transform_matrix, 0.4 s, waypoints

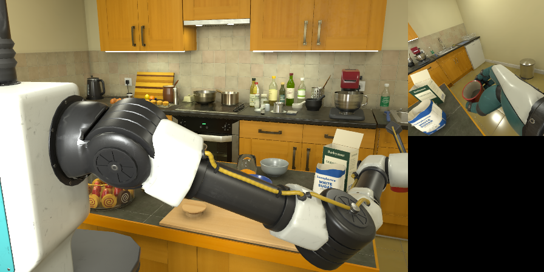R 536 -728 217, 83 18 -53, 30 -95 14, 45, tips 15 15 125, 21 74 126, 4 76 125, -13 74 122, -28 70 109. Base. Camera -427 -370 557, 95 17 -25, 18 -98 -1
matrix: 0.481 0.295 0.826 0.536 0.270 -0.946 0.181 -0.728 0.834 0.136 -0.535 0.217; gripper: 0.045; thumb: 0.015 0.015 0.125; index: 0.021 0.074 0.126; middle: 0.004 0.076 0.125; ring: -0.013 0.074 0.122; little: -0.028 0.070 0.109
base: 0.000 0.000 0.000

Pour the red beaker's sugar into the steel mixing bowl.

matrix: 0.483 0.320 0.815 0.535 0.297 -0.936 0.191 -0.742 0.824 0.150 -0.547 0.226; gripper: 0.031; thumb: 0.016 0.037 0.120; index: 0.021 0.062 0.123; middle: 0.005 0.067 0.123; ring: -0.013 0.070 0.121; little: -0.027 0.070 0.109
